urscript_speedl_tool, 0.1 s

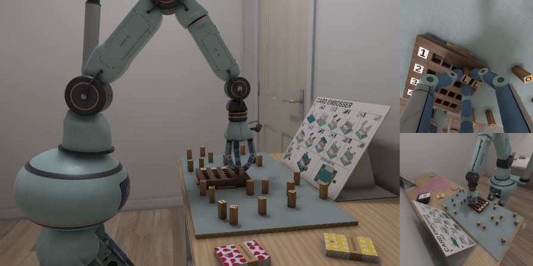R 121 296 1000, 3 100 -1, 8 -2 -100, 17, tips 0 -16 146, 14 8 147, -14 9 147. Base. Camera 364, -1 18 98, 100 3 0

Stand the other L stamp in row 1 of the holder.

speedl(in_tool([0.002, 0.001, -0.045, 0.00, 0.00, 0.00]), a=5)
rq_move(214)
set_thumb([0.000, -0.021, 0.003])
set_index([0.015, 0.013, 0.003])
set_middle([-0.013, 0.012, 0.002])
set_base([0.000, 0.000, 0.00])
